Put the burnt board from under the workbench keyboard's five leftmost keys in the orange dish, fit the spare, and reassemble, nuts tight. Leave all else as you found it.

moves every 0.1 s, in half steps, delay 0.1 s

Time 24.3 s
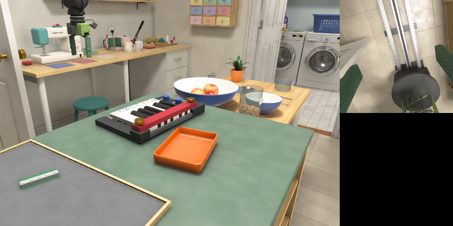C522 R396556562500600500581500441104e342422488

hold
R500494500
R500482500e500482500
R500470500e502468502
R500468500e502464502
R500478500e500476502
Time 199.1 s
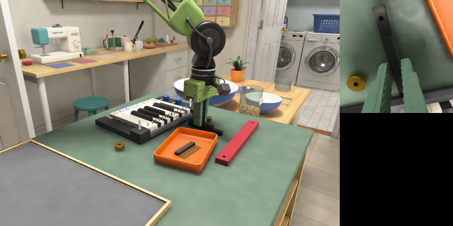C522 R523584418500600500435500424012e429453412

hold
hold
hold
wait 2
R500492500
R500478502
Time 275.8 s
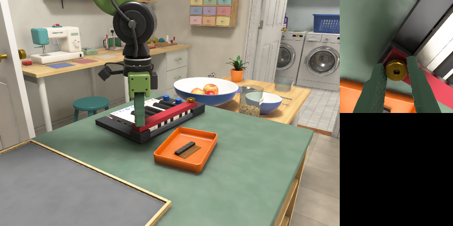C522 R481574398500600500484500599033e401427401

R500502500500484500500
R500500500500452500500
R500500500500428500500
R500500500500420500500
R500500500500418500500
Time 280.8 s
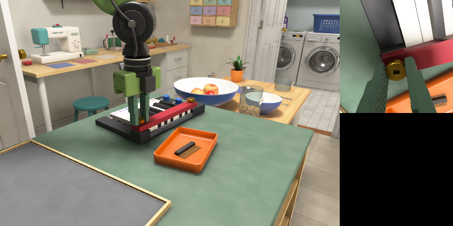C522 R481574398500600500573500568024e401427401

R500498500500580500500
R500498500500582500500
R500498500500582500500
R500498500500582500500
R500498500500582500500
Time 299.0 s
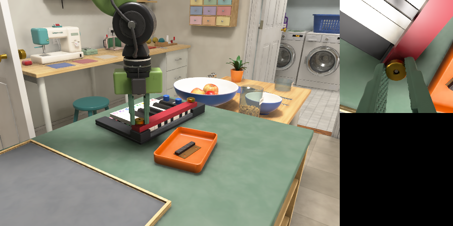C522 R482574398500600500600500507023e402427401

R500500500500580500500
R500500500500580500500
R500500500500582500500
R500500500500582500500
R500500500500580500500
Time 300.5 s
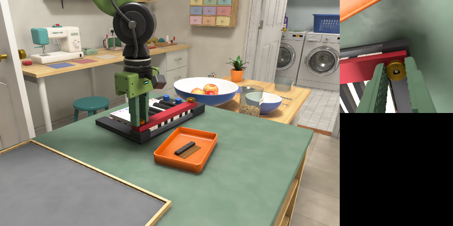C522 R482574398500600500437500422023e402427401

R500500500500580500500
R500500500500580500500
R500500500500572500500
R500500500500558500500
R500500500500550500500
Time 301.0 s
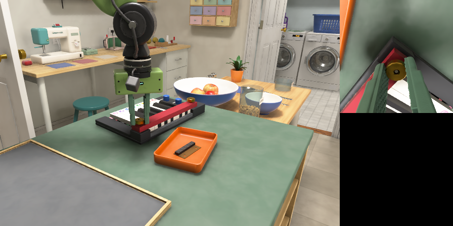C522 R482574398500600500401500483023e402427401

R500500500500546500500
R500500500500544500500
R500500500500546500500
R500500500500546500500
R500500500500546500500
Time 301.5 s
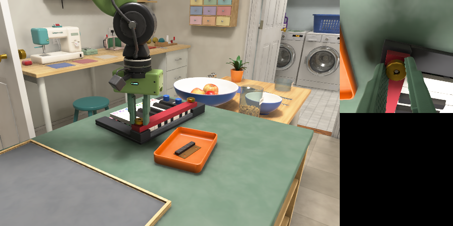C522 R482574398500600500404500527023e402427401

R500500500500546500500
R500500500500546500500
R500500500500540500500
R500500500500528500500
R502500500500520500500
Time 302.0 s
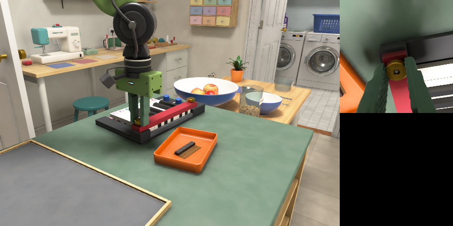C522 R482574398500600500421500561024e402427401

R500500500500494500500
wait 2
R500500500500498500500
hold
R500500500500504500500
R500500500500520500500
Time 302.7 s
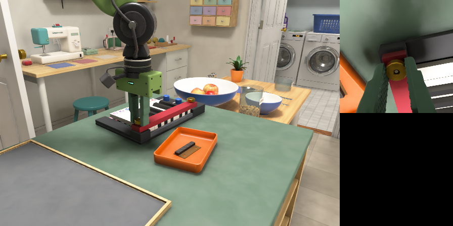C522 R482574398500600500421500561023e402427401

R500500500500530500500
R500500500500522500500
hold
hold
R500500500500504500511
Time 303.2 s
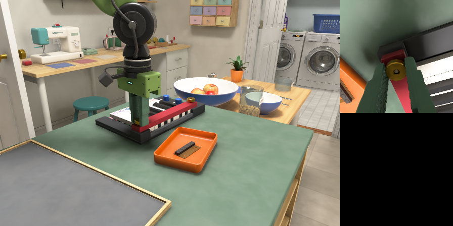C522 R482574398500600500430500571024e402427401

hold
hold
hold
hold
R500494500
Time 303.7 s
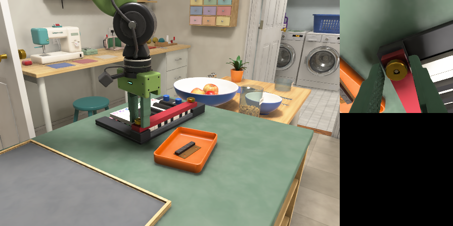C522 R482574398500600500431500572035e402427401

R500486500
R500474500
R500466500
R496448502
R492432506
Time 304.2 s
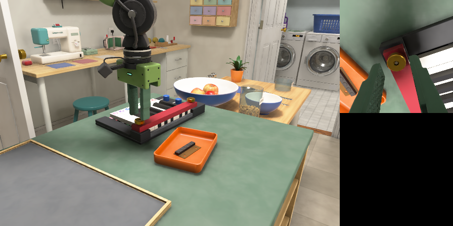C522 R481568398500600500431500572035e399425401

R474434522
R456448538
R458466536
R470480524
R486492512
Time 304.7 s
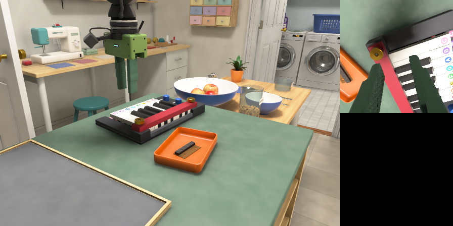C522 R473554405500600500431500572035e386417405

hold
hold
hold
hold
R500500500
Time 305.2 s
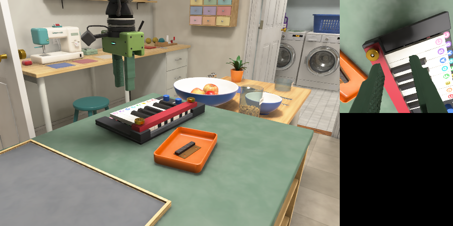C522 R472553406500600500431500572035e384415406

hold
hold
hold
hold
hold
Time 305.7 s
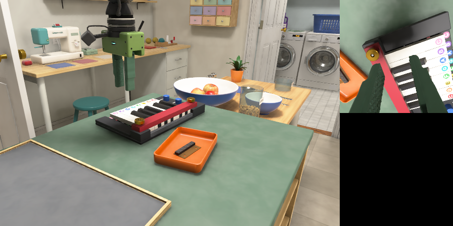C522 R472553406500600500431500572035e384415405

done
